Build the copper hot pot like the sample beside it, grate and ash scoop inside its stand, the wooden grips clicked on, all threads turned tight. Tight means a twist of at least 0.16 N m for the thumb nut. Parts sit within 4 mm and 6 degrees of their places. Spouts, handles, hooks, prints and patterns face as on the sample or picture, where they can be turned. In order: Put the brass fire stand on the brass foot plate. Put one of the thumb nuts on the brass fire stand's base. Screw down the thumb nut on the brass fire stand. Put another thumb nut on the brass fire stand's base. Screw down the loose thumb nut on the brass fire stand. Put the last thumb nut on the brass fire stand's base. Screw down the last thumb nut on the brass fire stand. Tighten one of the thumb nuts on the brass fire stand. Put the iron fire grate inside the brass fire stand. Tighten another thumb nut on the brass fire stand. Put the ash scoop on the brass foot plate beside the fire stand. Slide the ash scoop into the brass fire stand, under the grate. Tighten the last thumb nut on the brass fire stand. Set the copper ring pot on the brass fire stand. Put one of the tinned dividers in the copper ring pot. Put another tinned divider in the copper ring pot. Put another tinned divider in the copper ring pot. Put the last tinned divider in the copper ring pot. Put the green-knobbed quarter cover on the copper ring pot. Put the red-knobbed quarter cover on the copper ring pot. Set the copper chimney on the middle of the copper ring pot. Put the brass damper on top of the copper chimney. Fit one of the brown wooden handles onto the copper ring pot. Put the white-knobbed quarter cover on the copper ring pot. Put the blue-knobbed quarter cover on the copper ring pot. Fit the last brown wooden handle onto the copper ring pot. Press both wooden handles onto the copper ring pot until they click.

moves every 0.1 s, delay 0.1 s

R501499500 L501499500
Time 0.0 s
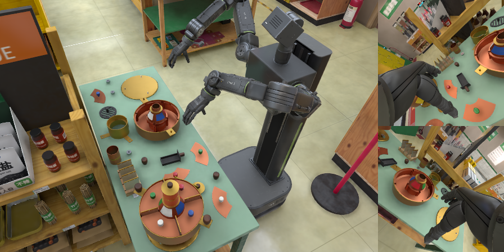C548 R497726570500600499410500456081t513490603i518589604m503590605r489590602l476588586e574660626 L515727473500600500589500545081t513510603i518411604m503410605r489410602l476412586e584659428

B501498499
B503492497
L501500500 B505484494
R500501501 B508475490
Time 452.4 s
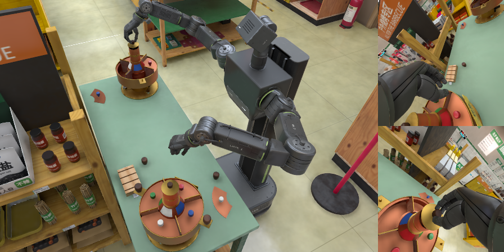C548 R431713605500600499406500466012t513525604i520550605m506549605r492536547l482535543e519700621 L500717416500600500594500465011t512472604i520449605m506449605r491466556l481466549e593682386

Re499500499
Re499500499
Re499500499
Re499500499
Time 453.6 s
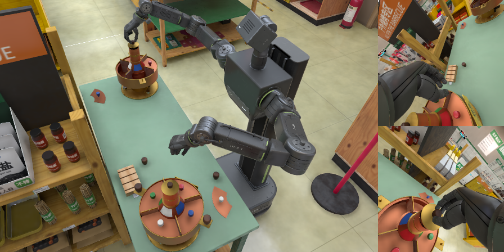C548 R431713604500600499406500466012t513525604i520550605m506549605r492536547l482535543e519699621 L500717416500600500594500465011t512472604i520449605m506449605r491466556l481466549e593682386

Re499500499
Re499500499
Re499500499
Re499500499
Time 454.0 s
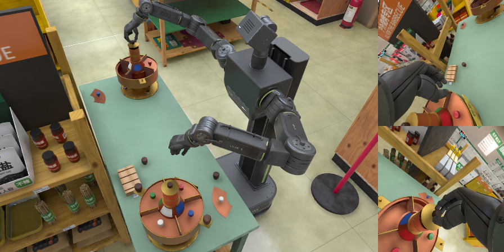C548 R431713604500600499406500466012t513525604i520550605m506549605r492536547l482535543e519699621 L500717416500600500594500465011t512472604i520449605m506449605r491466556l481466549e593682386

Re499500499
Re499500499
Re499500499
Re499500499
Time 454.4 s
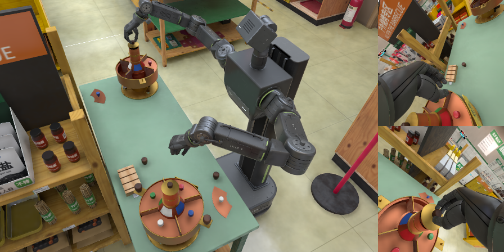C548 R431713604500600499406500466012t513525604i520550605m506549605r492536547l482535543e519699621 L500717416500600500594500465011t512472604i520449605m506449605r491466556l481466549e593682386

Re499500499
Re499500499
hold
hold
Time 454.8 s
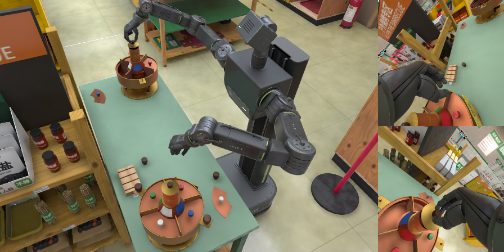C548 R431713604500600499406500466012t513525604i520550605m506549605r492536547l482535543e520699621 L500717416500600500594500465011t512472604i520449605m506449605r491466556l481466549e593682386

hold
R502500499
R502501499
R502503499500500501500
R502505499
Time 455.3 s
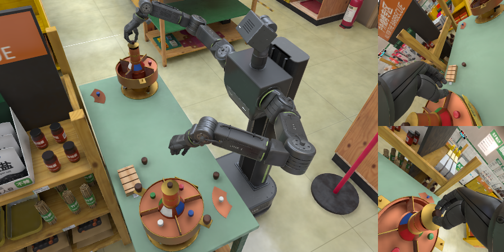C548 R431713604500600499406500466012t513525604i520550605m506549605r492536547l482535543e520699622 L500717416500600500594500465011t512472604i520449605m506449605r491466556l481466549e593682386

R502506500
R502506500
R501506500
R501504499
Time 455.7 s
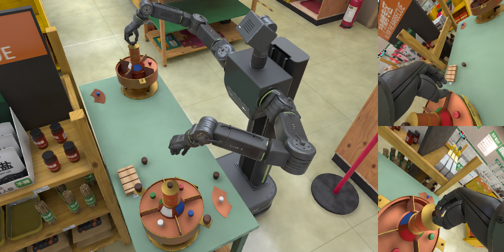C548 R431715604499600499406499466012t513525604i520550605m506549605r492536547l482535543e521698622 L500717416500600500594500465011t512472604i520449605m506449605r491466556l481466549e593682386

hold
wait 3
R502500500t500506499i499497499m500498499
Rt500501500i500499500m500499500
Rt500499500i500501500m500501500
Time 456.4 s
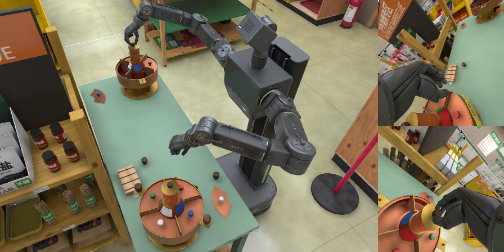C548 R431716604499600499406499466013t513524604i520550605m506549605r492536547l482535543e522697623 L500717415500600500594500465011t512472604i520449605m506449605r491466556l481466549e593682386

Rt500499500i500502500m500502500
Rt500498500i500502500m500503500
Rt500497500i500503500m500503500
Rt500495500i500507500m500507500r500499502l500499502
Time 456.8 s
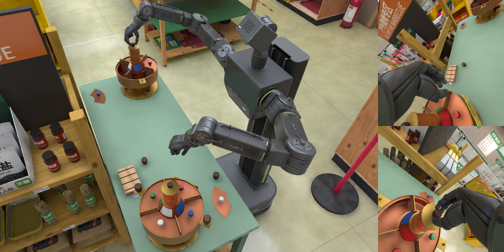C548 R431717604499600499406499466018t513522604i520553606m506552605r492536547l482535543e522697623 L500717415500600500594500465011t512472604i520449605m506449605r491466556l481466549e593682386

Rt500497500r500498505l501498505
Rt500499500m500505500r500500504l500499503
Rt500501500r500500502l500500502
Rr500500502l500500501
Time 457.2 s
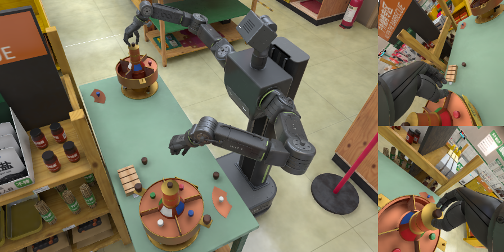C548 R431717604499600499406499466027t513519604i520559606m506559605r492535551l482533546e522697623 L500717415500600500594500465011t512472604i520449605m506449605r491466556l481466549e593682386

hold
Rl500500501
Rr500500502l500500501
Rl500500501
Rl501500501
Rr500500501l501500501
Rl500500501
R502499499l500500501
R503499498
hold
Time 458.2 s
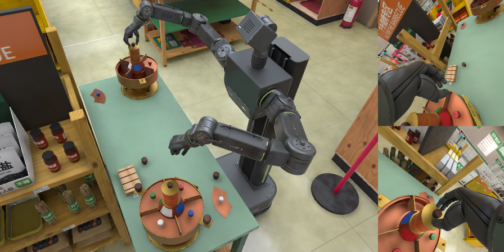C548 R431717604499600499406499466027t513520604i520559606m506559605r492534555l482533549e522697623 L500717415500600500594500465011t512472604i520449605m506449605r491466556l481466549e593682386

hold
hold
hold
R501491500t500496500i500504500m500504500
R503484498t500494500i500505500m500506500
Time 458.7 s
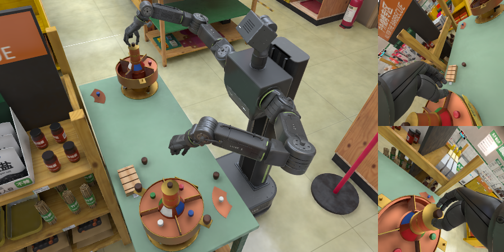C548 R431717604499600499406499466027t513520604i520559606m506559605r492534555l482533550e522697623 L500717415500600500594500465011t512472604i520449605m506449605r491466556l481466549e593682386

R510480487500496500500
R519482473500492500500
R530491458500487500500
R537502448500483500500
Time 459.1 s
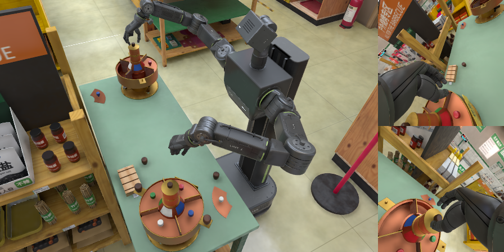C548 R434711599499600499408499462038t513514604i520564606m506565605r492534555l482533550e522697623 L500717416500600500594500465011t512472604i520449605m506449605r491466556l481466549e593682386

R542513442500481500500
R543518439500480499500
R543522439500480499500
R543523439499480499500
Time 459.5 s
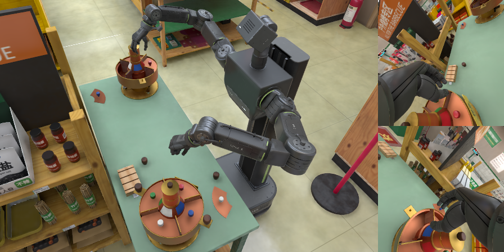C548 R446715581499600500417499444038t513514604i520564606m506565605r492534555l482533550e528693625 L500717415500600500594500465011t512472604i520449605m506449605r491466556l481466549e593682386

R543525440499480499500
R543525440499480499500
R543526440499480499500
R543526440499480499500
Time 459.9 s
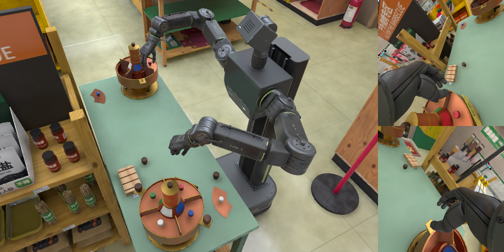C548 R459722561499600501431500427038t513514604i520564606m506565605r492534555l482533550e531692626 L500717415500600500594500465011t512472604i520449605m506449605r491466556l481466549e593682386

R542526440499480499500
R542526440499481500500
R542526440499481500500
R543526440499480500500
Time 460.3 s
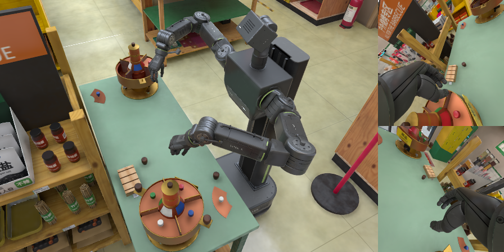C548 R472731542500600500448500414038t513514604i520564606m506565605r492534555l482533550e525696624 L500717415500600500594500465011t512472604i520449605m506449605r491466556l481466549e593682386

R542525440499480500500
R542525440499480500500
R542525440499481500500e453541459
R542525441500481500500
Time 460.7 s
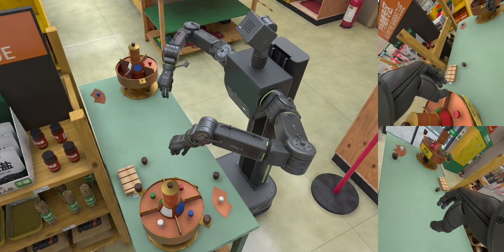C548 R484740523500600500468500405038t513514604i520564606m506565605r492534555l482533550e512706617 L500717415500600500594500465011t512472604i520449605m506449605r491466556l481466549e593682386

R542524441500481500500
R542524441500481500500
R542524441499481500500
R542525441499481500500e470530434
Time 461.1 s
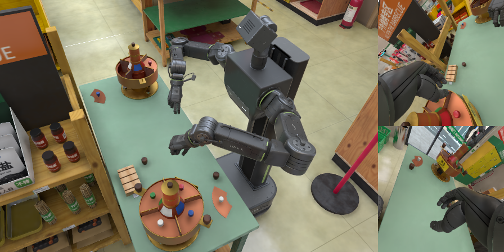C548 R497748503500600501489501401038t513514604i520564606m506565605r492534555l482533550e498720601 L500717415500600500594500465011t512472604i520449605m506449605r491466556l481466549e593682386

R542525441499481500500e475525432
R542525441499481500500e479516431
R541525442500480500500e483513430
R541525442500480500500e490514429
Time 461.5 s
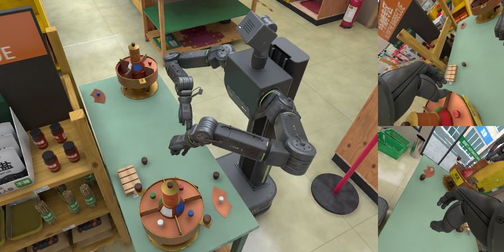C548 R510756484500600500510500401038t513514604i520564606m506565605r492534555l482533550e488729579 L500717415500600500594500465011t512472604i520449605m506449605r491466556l481466549e593682386

R541526442500481500500e497517429
R541526442499481500500e504518430
R541527442499481500500
R540527443499481500500
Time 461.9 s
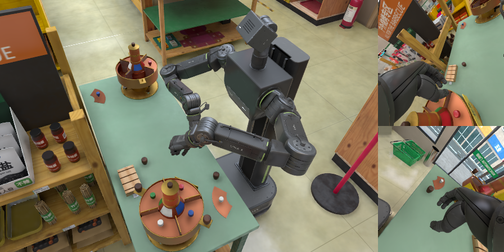C548 R523765465500600501531501405038t513514604i520564606m506565605r492534555l482533550e486734556 L500717415500600500594500465011t512472604i520449605m506449605r491466556l481466549e593682386

R539527444499482500500
R537527447499483500500
R532526453499485500500
R527523461499487500500
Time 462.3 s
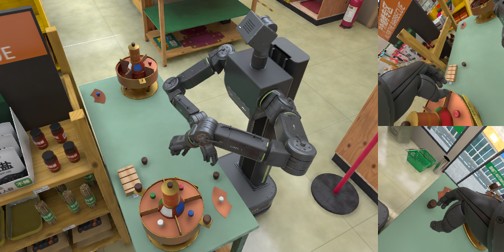C548 R536775444499600501552501415038t513514604i520564606m506565605r492534555l482533550e493739530 L501717415500600500594500465011t512472604i520449605m506449605r491466556l481466549e593682386

R519519473499491500500
R512516483499494500500
R506510491
hold
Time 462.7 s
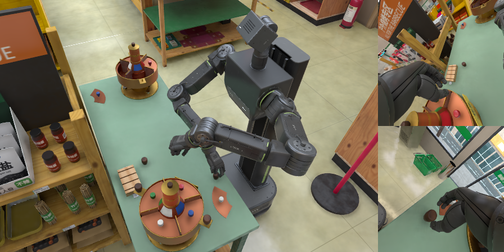C548 R541780437499600501559501419038t513514604i520564606m506565605r492534555l482533550e497741522 L501717415500600500594500465011t512472604i520449605m506449605r491466556l481466549e593682386

hold
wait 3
R500500502
R499500503
hold
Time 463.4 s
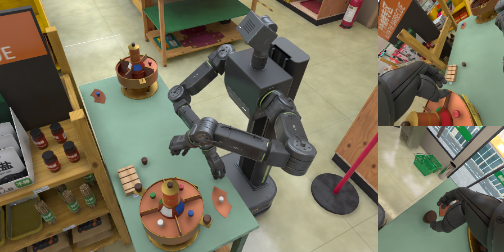C548 R541781436499600501559501420038t513514604i520564606m506565605r492534555l482533550e498741521 L501717415500600500594500465011t512472604i520449605m506449605r491466556l481466549e593682386

hold
hold
hold
R500502501
R500504501
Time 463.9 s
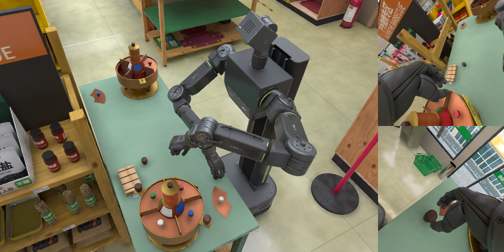C548 R541781436499600501559501420038t513514604i520564606m506565605r492534555l482533550e498741522 L501717415500600500594500465011t512472604i520449605m506449605r491466556l481466549e593682386

R500509501499500499500
R500512502
R500514502
R500514501
